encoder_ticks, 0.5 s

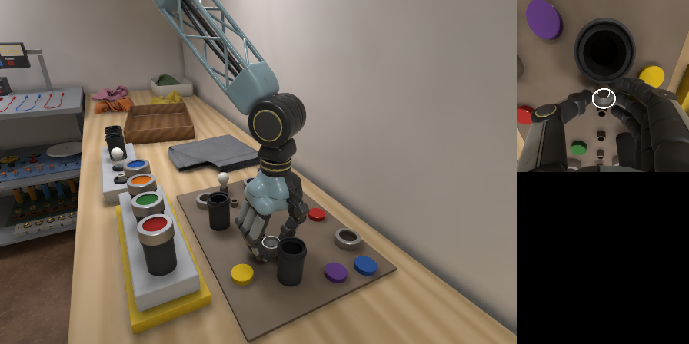R joints 23 62 -49 109 -111 -45 -55, 377 -537 848, 0 0 -100, -54 84 -1, 37, tips 0 -29 175, 30 28 177, 0 31 178, -30 28 177. Torso joints 584. Camera -123 -554 1279, 88 9 -46, 11 -99 2
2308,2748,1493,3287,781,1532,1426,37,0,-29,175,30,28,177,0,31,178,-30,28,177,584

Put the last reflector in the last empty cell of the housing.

2299,2735,1481,3294,769,1525,1433,21,0,-20,173,30,22,177,0,20,176,-30,22,177,584
